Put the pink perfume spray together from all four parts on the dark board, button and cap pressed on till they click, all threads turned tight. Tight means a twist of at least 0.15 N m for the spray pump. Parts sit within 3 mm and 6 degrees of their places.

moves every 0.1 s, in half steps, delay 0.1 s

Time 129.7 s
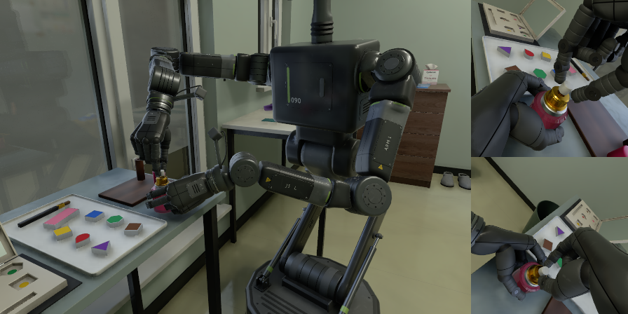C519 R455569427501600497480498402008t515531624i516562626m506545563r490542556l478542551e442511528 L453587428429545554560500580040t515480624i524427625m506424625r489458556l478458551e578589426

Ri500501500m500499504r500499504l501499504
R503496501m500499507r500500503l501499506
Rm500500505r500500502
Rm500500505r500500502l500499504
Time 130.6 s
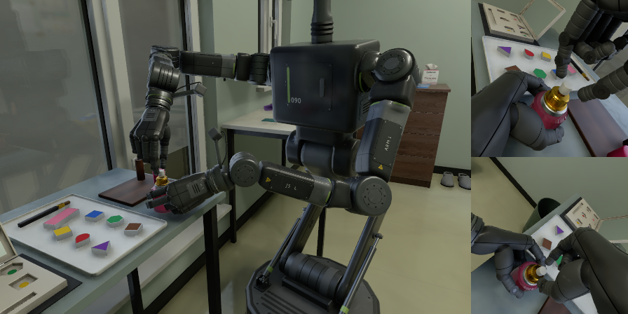C519 R454568427501600500480500402012t515528624i515566626m507544574r490540565l478539559e442510527 L453587428429545554560500580040t515480624i523427625m506424625r490458556l478458551e578589426

R503498501
hold
hold
R503498501502500499500t500505500i500494500
hold
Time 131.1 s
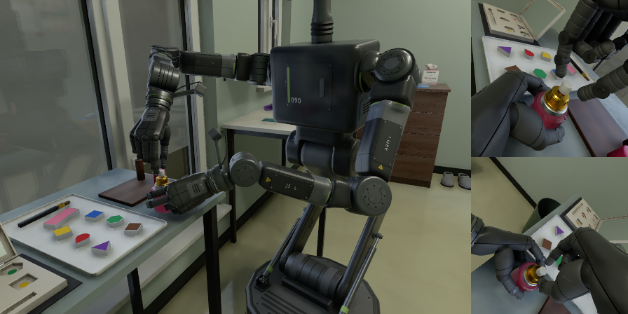C519 R455568427501600500480500402012t515528624i515566626m507544574r490540566l478539559e442510527 L453587428429545554560500580040t516481624i523428625m506424625r490457556l478458551e578589426

R503496501502500499500t500505500i500494500
Rt500504500i501493500
Rt500504500i501495500
Rt500504500i500499499
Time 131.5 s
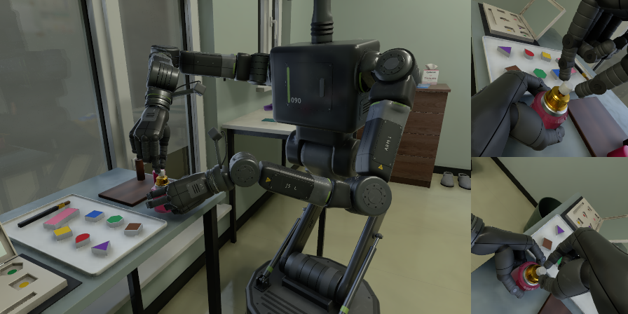C519 R455568427502600501480501402002t515534624i516559626m507544574r490540566l478539559e442510527 L453587428429545554560500580040t516481624i523428625m506424625r490457556l478458551e578589426

Rt500505500
Rt500505500 Lt500488498i500504499
R503502501t500505500
R503504501t501506498i502492498r500500499
